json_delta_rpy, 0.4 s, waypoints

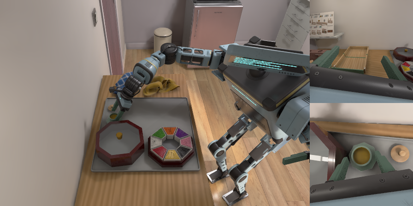R 737 -324 70, 54 -6 -84, -11 -99 0, 68. L 430 453 388, 97 -25 -7, -26 -92 -30, 110. Base. Camera 954 577 970, -34 -66 -67, -89 45 0

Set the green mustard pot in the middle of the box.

{"right": {"position": {"x": 8.9, "y": -0.8, "z": -13.4}, "rotation": {"roll": 0.0, "pitch": -0.1, "yaw": 0.0}}, "left": {"position": {"x": 0.1, "y": 0.0, "z": 0.0}}, "base": {"forward": -0.2, "left": -0.1, "turn_left": 0.0}}
